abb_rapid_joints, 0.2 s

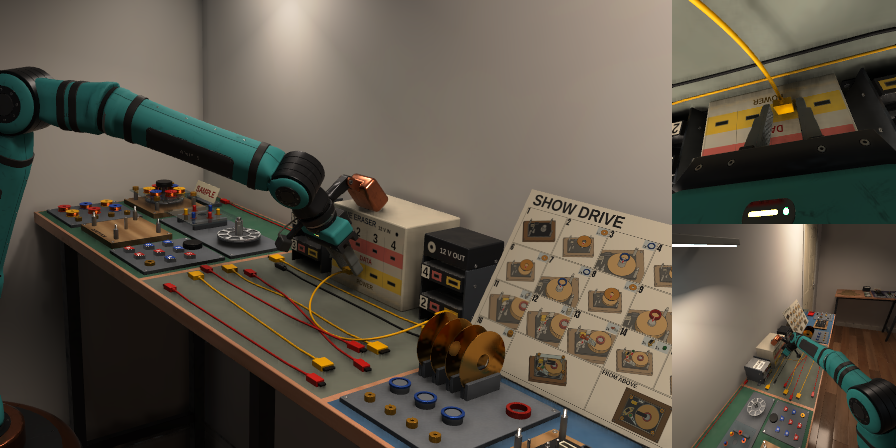R joints 64 14 92 32 53 -63, 509 -690 58, 55 -16 -82, 27 96 0, 33. Camera -761 -1619 576, 77 58 -27, 61 -79 3
MoveAbsJ [63.7,14.1,92.2,32.4,53.0,-63.2], vmax, fine, tool0;
g_MoveTo 33.3;

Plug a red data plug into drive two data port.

MoveAbsJ [65.1,12.0,93.1,31.8,51.9,-59.3], vmax, fine, tool0;
g_MoveTo 30.3;
